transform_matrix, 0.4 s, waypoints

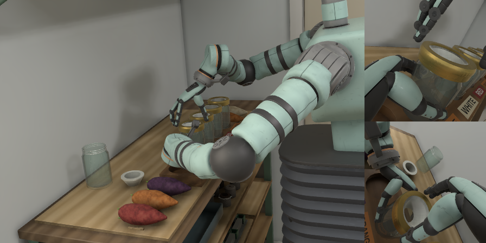R 438 89 151, -1 -1 -100, 85 53 -1, 81, tips 14 -7 104, 18 85 106, 3 88 105. L 438 93 74, -32 -86 -41, -94 35 0, 70, tips 13 1 105, 17 -82 105, 3 -82 105. Base. Camera -17 1247 539, 37 -88 -30, -93 -36 -9
right matrix: -0.527 0.850 -0.006 0.438 0.850 0.527 -0.009 0.089 -0.005 -0.010 -1.000 0.151; gripper: 0.081; thumb: 0.014 -0.007 0.104; index: 0.018 0.085 0.106; middle: 0.003 0.088 0.105
left matrix: -0.146 -0.937 -0.318 0.438 -0.382 0.350 -0.855 0.093 0.913 -0.003 -0.409 0.074; gripper: 0.070; thumb: 0.013 0.001 0.105; index: 0.017 -0.082 0.105; middle: 0.003 -0.082 0.105
base: 0.000 0.000 0.000

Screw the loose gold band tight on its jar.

right matrix: -0.980 0.201 0.000 0.438 0.201 0.980 -0.007 0.089 -0.002 -0.007 -1.000 0.151; thumb: 0.013 -0.010 0.104; index: 0.018 0.088 0.105; middle: 0.003 0.090 0.105
left matrix: -0.148 -0.937 -0.317 0.438 -0.385 0.350 -0.854 0.093 0.911 -0.004 -0.412 0.074; gripper: 0.056; thumb: 0.014 -0.019 0.105; index: 0.018 -0.069 0.106; middle: 0.004 -0.075 0.105
